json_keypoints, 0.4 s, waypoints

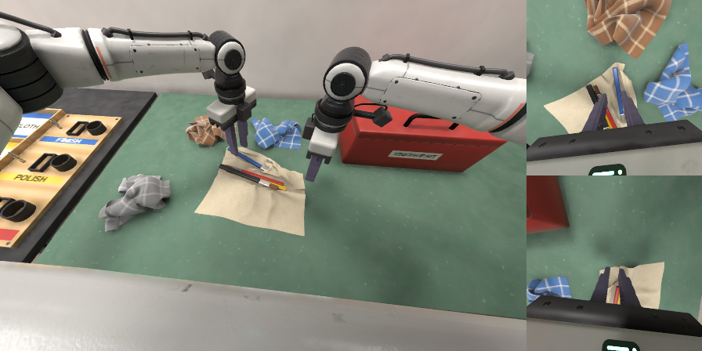R 451 -93 873, 0 0 -100, -96 28 0, 20. L 536 122 863, 0 1 -100, 87 -50 0, 33. Base. Head 6 54. Camera 142 7 1275, 58 6 -81, 10 -99 0
{"right": {"points": [451.3, -93.4, 992.9, 470.5, -98.8, 872.9, 431.7, -87.7, 873.0]}, "left": {"points": [535.8, 121.2, 982.7, 558.8, 108.7, 862.6, 512.8, 135.1, 862.8]}, "base": [0.0, 0.0, 0.000], "head": [0.101, 0.949]}

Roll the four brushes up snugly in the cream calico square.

{"right": {"points": [475.7, -68.0, 966.1, 493.5, -73.1, 846.0, 457.6, -62.7, 846.1]}, "left": {"points": [537.0, 100.9, 958.8, 557.7, 88.0, 838.7, 514.3, 112.9, 839.0]}, "base": [0.0, -0.1, 0.000]}
